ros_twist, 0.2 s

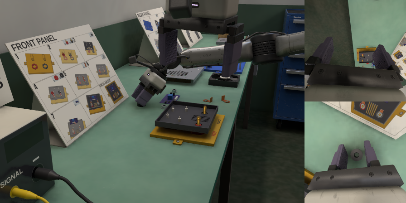R 700 -456 27, 59 23 -77, 36 -93 0, 41. L 547 114 294, 1 -5 -100, 87 -49 4, 94. Camera 585 619 410, 6 -94 -34, -100 -7 0

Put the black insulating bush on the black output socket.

right_twist: {linear: {x: -0.002, y: 0.002, z: -0.005}, angular: {x: 0.00, y: 0.00, z: 0.00}}
right_gripper: {position: 0.041}
left_twist: {linear: {x: 0.000, y: 0.000, z: 0.000}, angular: {x: 0.00, y: 0.00, z: 0.00}}
left_gripper: {position: 0.094}
